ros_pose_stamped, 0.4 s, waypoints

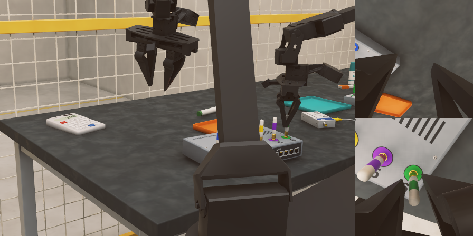R 362 -91 83, 0 -2 -100, 55 -83 2, 19. L 487 204 194, 16 -11 -98, 96 24 13, 36. Camera -217 846 376, 69 -68 -26, -70 -71 2
right_pose: {position: {x: 0.3624, y: -0.0907, z: 0.0831}, orientation: {x: 0.957, y: 0.289, z: -0.003, w: 0.009}}
right_gripper: {position: 0.0186}
left_pose: {position: {x: 0.4871, y: 0.2035, z: 0.1942}, orientation: {x: 0.614, y: 0.783, z: 0.008, w: 0.097}}
left_gripper: {position: 0.0355}

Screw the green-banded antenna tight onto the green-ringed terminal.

right_pose: {position: {x: 0.3618, y: -0.0914, z: 0.0832}, orientation: {x: 0.948, y: 0.319, z: -0.005, w: 0.011}}
right_gripper: {position: 0.0094}
left_pose: {position: {x: 0.4871, y: 0.2035, z: 0.1941}, orientation: {x: 0.615, y: 0.783, z: 0.008, w: 0.097}}
